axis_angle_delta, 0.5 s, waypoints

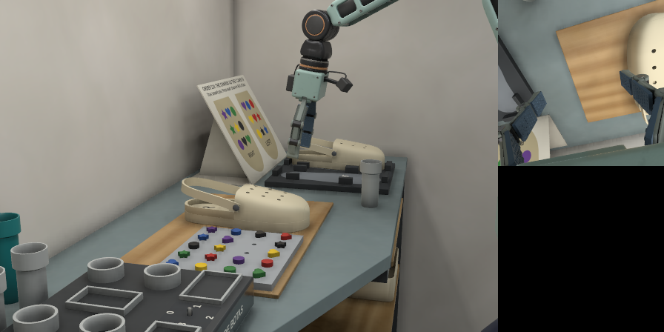R 530 -116 138, 16 -1 -99, 1 100 -1, 122. Base. Camera 258 1241 401, 27 -94 -21, -96 -28 0

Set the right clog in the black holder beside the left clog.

position: 3.8 17.1 -2.2; rotation: 0.05 0.71 0.71 0.7
